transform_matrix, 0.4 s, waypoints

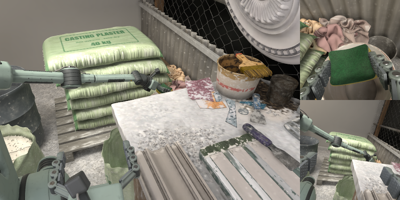R 378 -225 959, 13 99 -7, 99 -13 1, 116. L 865 485 562, 76 26 -60, 33 -94 0, 72. Camera 365 -567 1320, 30 75 -59, 93 -36 0
right matrix: 0.003 0.991 0.134 0.378 0.070 -0.134 0.988 -0.225 0.998 0.006 -0.070 0.959; gripper: 0.116
left matrix: 0.566 0.327 0.757 0.865 0.199 -0.945 0.260 0.485 0.800 0.003 -0.600 0.562; gripper: 0.072

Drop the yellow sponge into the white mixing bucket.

right matrix: 0.004 0.991 0.134 0.378 0.070 -0.134 0.989 -0.225 0.998 0.006 -0.070 0.959
left matrix: 0.566 0.327 0.756 0.866 0.199 -0.945 0.260 0.484 0.800 0.003 -0.600 0.562; gripper: 0.112
